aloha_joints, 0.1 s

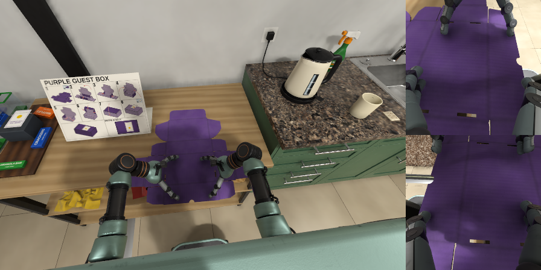R joints 0 -4 92 36 -91 -5, 418 -62 808, 1 64 -76, 100 6 7, 126, tips 0 -82 140, 12 84 140, -12 92 136. L joints 1 -1 91 44 -89 -1, 429 67 823, 3 -71 -71, -100 0 -5, 126, tips 0 89 136, 12 -88 138, -12 -88 138. Torso joints 780. Base. Head -7 54. Camera 124 -9 1532, 58 -7 -81, -12 -99 0
[0.010, -0.015, 1.591, 0.772, -1.557, -0.015, 1.00, 0.000, 0.089, 0.136, 0.012, -0.088, 0.138, -0.012, -0.088, 0.138, -0.004, -0.073, 1.599, 0.628, -1.581, -0.080, 1.00, 0.000, -0.082, 0.140, 0.012, 0.084, 0.140, -0.012, 0.092, 0.136, 0.780, 0.000, 0.000, 0.000, -0.121, 0.942]

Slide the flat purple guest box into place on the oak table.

[0.009, -0.014, 1.594, 0.773, -1.558, -0.015, 1.00, 0.000, 0.090, 0.136, 0.012, -0.088, 0.137, -0.012, -0.088, 0.137, -0.032, -0.080, 1.661, 0.622, -1.584, -0.002, 1.00, 0.000, -0.084, 0.140, 0.012, 0.082, 0.141, -0.012, 0.084, 0.141, 0.780, 0.000, 0.000, 0.000, -0.122, 0.942]
